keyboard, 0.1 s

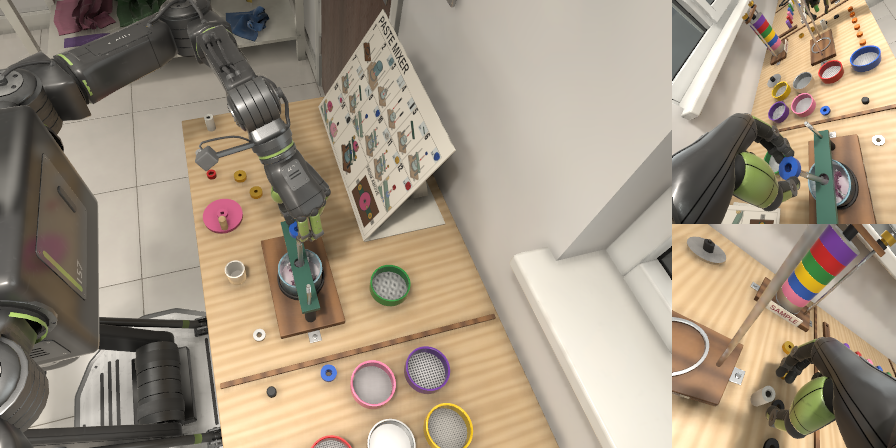R 91 845 -219, 3 100 0, 100 -3 8, 37, tips 15 21 124, 23 73 125, 6 72 125, -10 40 66, -21 39 59. L -52 702 431, 0 100 0, -66 0 75, 23, tips 15 -27 124, 23 -65 126, 7 -65 125, -10 -43 56, -22 -42 50. Base. Camera 916, 2 85 53, 100 -2 0

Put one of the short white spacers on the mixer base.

L> x15
